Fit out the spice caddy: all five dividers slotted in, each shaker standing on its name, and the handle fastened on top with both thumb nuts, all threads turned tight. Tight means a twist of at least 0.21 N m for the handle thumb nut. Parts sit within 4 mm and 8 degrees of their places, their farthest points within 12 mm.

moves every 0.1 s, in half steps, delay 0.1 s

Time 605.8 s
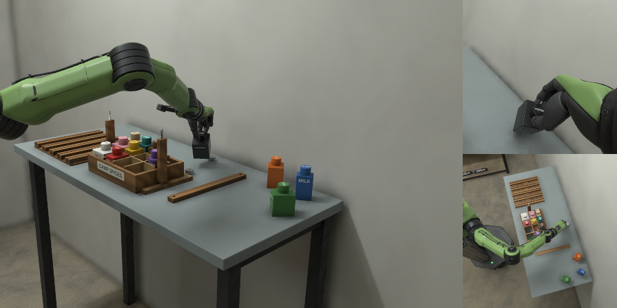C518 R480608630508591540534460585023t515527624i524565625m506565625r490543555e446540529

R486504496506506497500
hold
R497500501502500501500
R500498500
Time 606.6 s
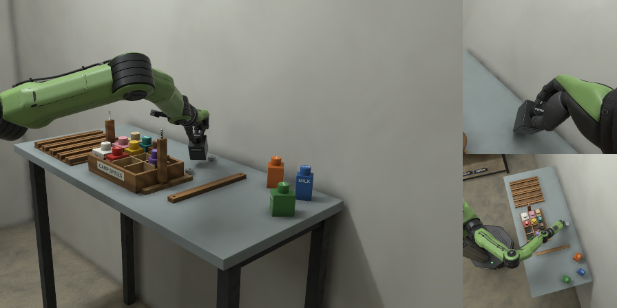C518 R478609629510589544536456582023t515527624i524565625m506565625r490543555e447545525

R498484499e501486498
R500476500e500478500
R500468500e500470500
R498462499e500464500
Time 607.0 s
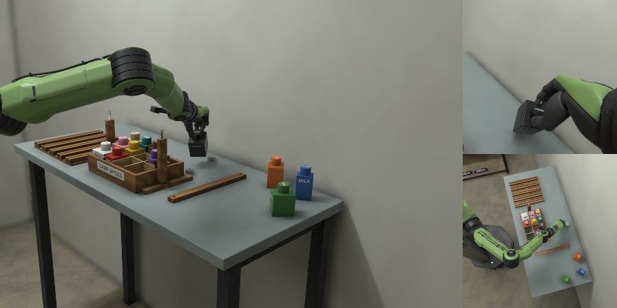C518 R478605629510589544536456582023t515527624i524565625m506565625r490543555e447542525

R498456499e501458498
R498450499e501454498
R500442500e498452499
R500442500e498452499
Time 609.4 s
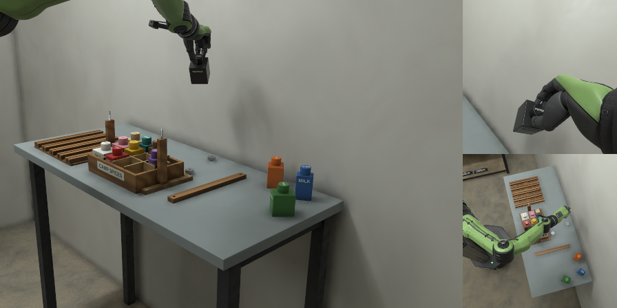C518 R478545630510589545536455582023t515527624i524565625m506565625r490543555e447483525

R499450497e500452500
R497450498e500454500
R497448498e500454500
R497448498e500454500
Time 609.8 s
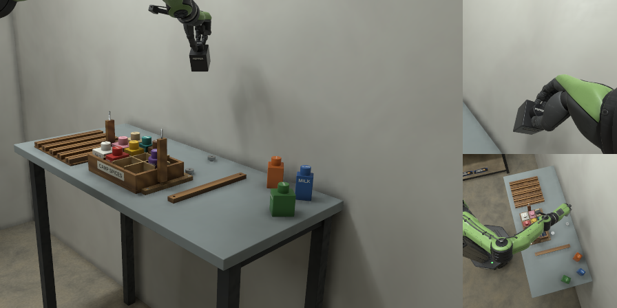C518 R478535630510589544536455582023t515527624i524565625m506565625r490543555e447473525

R499450497e500454500
R499456497e500456500
R499462497e502458501
R498470499e500468500
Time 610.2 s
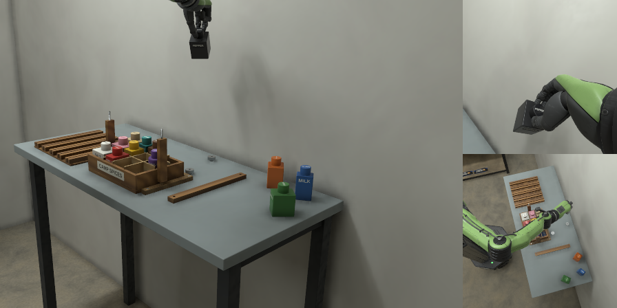C518 R478526629511589544536455582023t515527624i524565625m506565625r490543555e447463525

R498478499e500478500
R498488499
hold
hold
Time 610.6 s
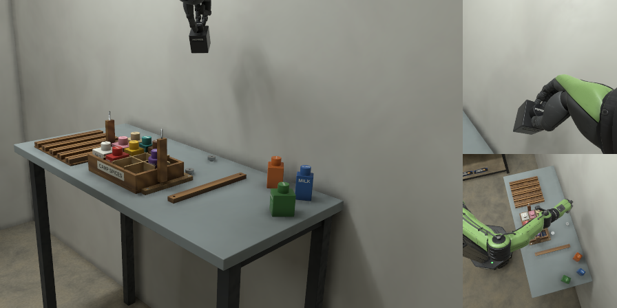C518 R478522629511589544536455582023t515527624i524565625m506565625r490543555e447458525

R499496502
hold
Ri498493498
B500500499
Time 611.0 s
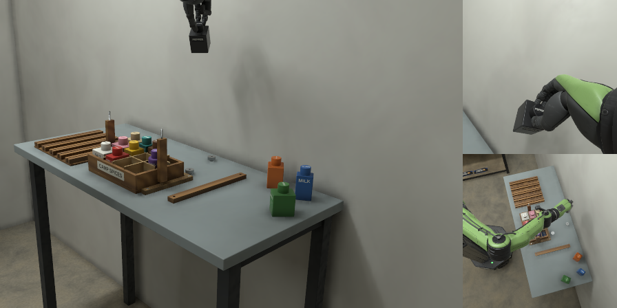C518 R478522629511589544536455582023t515527624i524565625m506565625r490543555e447458525

B500500492
B500500485
B500500484
hold
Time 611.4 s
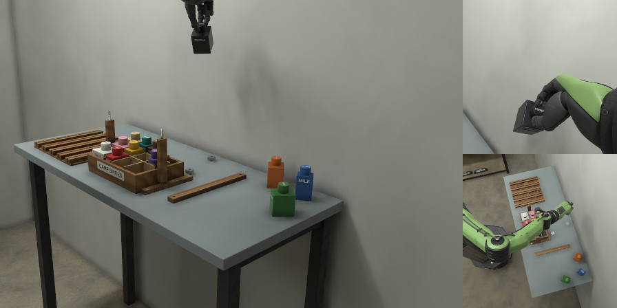C518 R480522625512589543538456581023t515527624i523565625m506565625r490543555e447458522

hold
hold
hold
hold
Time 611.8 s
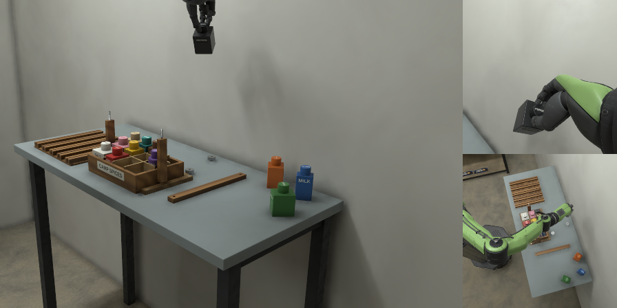C518 R481522624512589543539455581023t515527624i523565625m506565625r490543555e446458520

hold
hold
R498502499
R499514502e500516500
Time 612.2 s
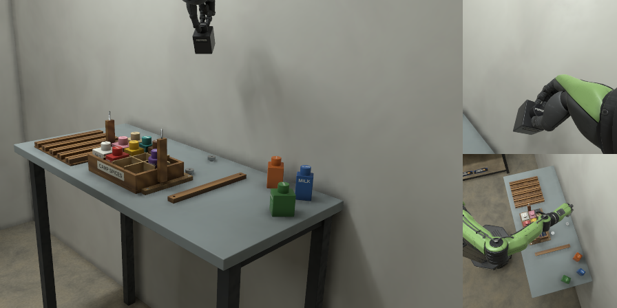C518 R481522624512589544539455581023t515527624i523565625m506565625r490543555e446458521

R499528502e500530500
R500534500e500536500
R500524500e500526500
hold
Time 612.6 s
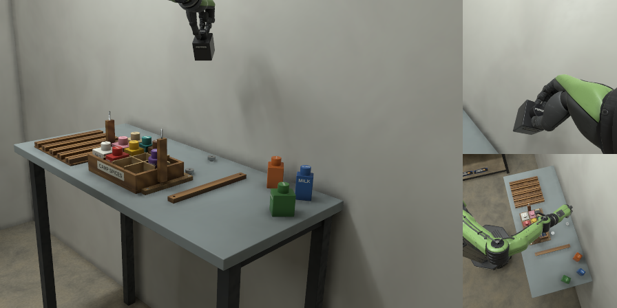C518 R481528624512589543539456581023t515527624i523565625m506565625r490543555e447463521

hold
hold
hold
hold
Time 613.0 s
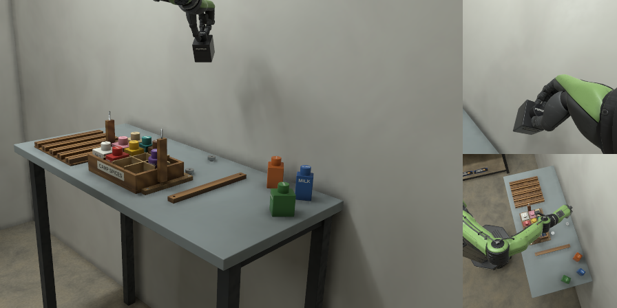C518 R481528624512589543539455581023t515527624i523565625m506565625r490543555e446464521

R493510496503502499500
R484522491504504498500
R472538484505508499500t500511497
R463548476508512498500
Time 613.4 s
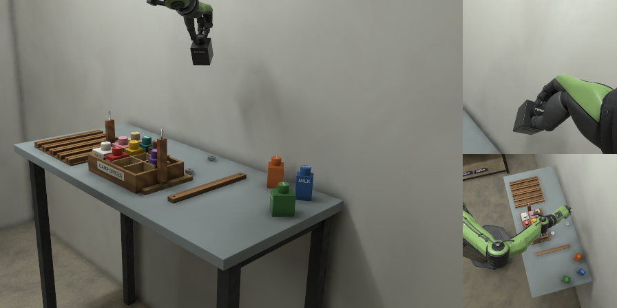C518 R479531623514588545540454579023t515527624i523565625m506565625r490543555e447467519

R452560467508516498500
R444568461506520497500
R437570457503522499500
R434570455502522501500
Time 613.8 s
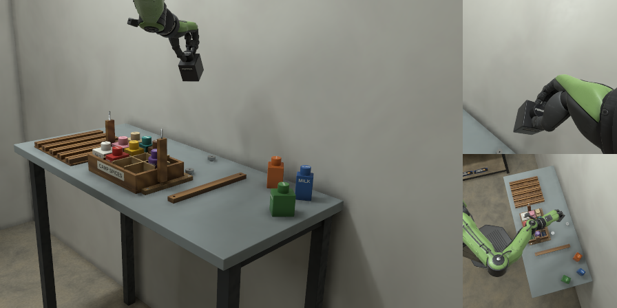C518 R469544616521586547549449571023t514527624i523564625m506565625r490543555e448484509

R434566455499524502500
R436564456495524504500
R436560458492524507500
R437558461489524510500
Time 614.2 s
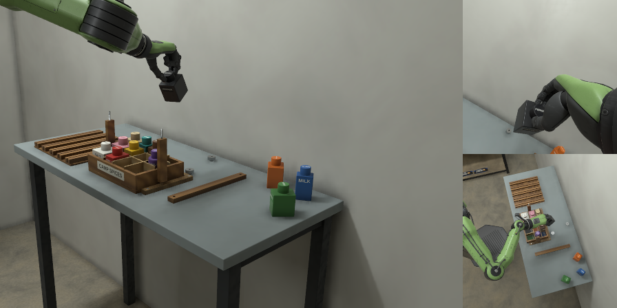C518 R456558606526587541561452563023t514527624i523564625m506565625r490543555e442515498

R437556465486524513500
R439556469481524517500
R442556473477522519500
R444554477475520523500
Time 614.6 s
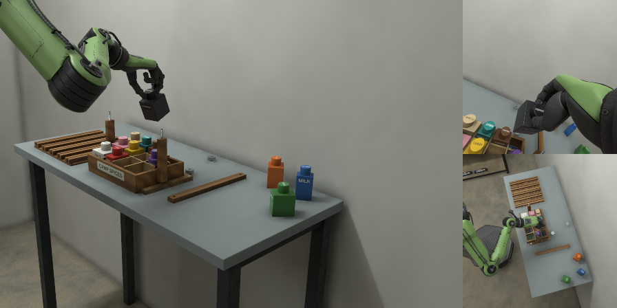C518 R444570599523594527576465556023t514527624i523564625m506565625r490543555e424545498

R448552481474516524500
R454548487474514524500
R462546489478510522500
R471544495483506518500
